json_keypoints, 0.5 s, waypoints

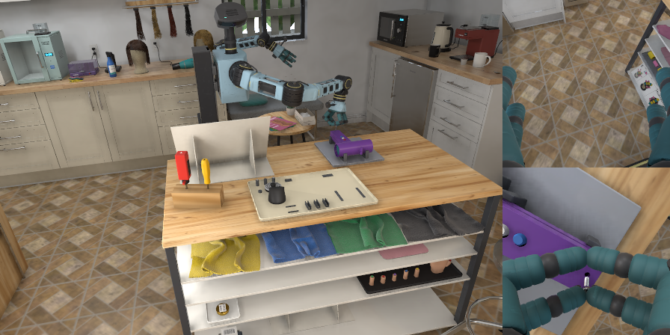R 492 -343 101, -22 -12 -97, -49 87 0, 0, tips 19 -6 108, 19 7 108, -19 7 109, -19 -8 109. L 464 277 315, 75 -25 -61, -32 -95 0, 112, tips 19 66 131, 19 -66 131, -19 -66 131, -19 66 131. Base. Camera -185 -1964 793, 14 88 -46, 98 -18 -6
{"right": {"points": [518.6, -329.0, 217.7, 497.4, -352.1, 101.4, 487.5, -334.7, 101.5], "thumb": [18.6, -6.0, 108.1], "index": [18.6, 7.1, 108.2], "middle": [-18.6, 7.4, 109.1], "ring": [-18.6, -7.8, 109.1]}, "left": {"points": [373.1, 306.8, 387.9, 442.7, 214.2, 315.1, 484.3, 339.1, 314.9], "thumb": [18.6, 66.0, 131.1], "index": [18.6, -66.1, 131.0], "middle": [-18.6, -66.1, 131.0], "ring": [-18.6, 66.1, 131.0]}, "base": [0.0, 0.0, 0.000]}

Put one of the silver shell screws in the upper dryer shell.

{"right": {"points": [514.5, -328.0, 216.0, 494.8, -353.1, 99.9, 484.8, -335.7, 99.5], "thumb": [18.6, -5.1, 107.8], "index": [18.6, 5.8, 106.7], "middle": [-18.6, 4.8, 107.4], "ring": [-18.6, -5.2, 107.5]}, "left": {"points": [372.9, 306.7, 387.9, 442.6, 214.0, 315.2, 484.2, 338.9, 315.1], "thumb": [18.6, 66.1, 131.0], "ring": [-18.6, 66.2, 131.0]}, "base": [0.1, 0.0, 0.000]}
